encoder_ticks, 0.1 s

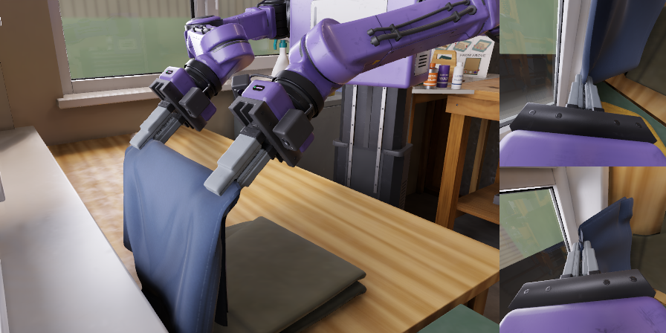R joints 81 8 93 62 7 86 143, 733 -42 1020, 75 -20 -63, -61 16 -77, 8. L joints 94 28 71 61 67 34 -66, 791 172 1019, 75 -20 -63, -61 17 -78, 7. Torso joints 796. Base. Camera 1101 455 1188, -74 -58 -33, -61 79 -2
2973,2135,3111,2755,2126,3031,3675,8,3117,2367,2858,2742,2811,2439,1296,7,796,0,0,2048

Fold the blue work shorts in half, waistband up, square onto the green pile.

2956,2147,3088,2792,2085,3034,3720,5,3101,2396,2851,2791,2719,2401,1400,4,795,0,0,2048
